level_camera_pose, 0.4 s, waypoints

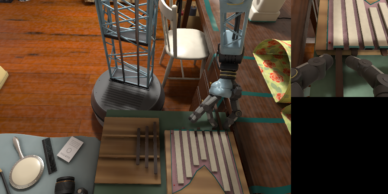R 313 663 352, -9 67 -74, -100 -4 9, 21, tips 0 -24 176, 30 116 163, 0 21 178, -30 112 168. Camera 706, 1 81 58, 100 -2 0
R578666338491567426400496509021t500500500i500500500m500500500r500500500

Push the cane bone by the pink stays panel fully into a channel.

R579665353490567426401491506021t500501500i500507494m500501500r500512490
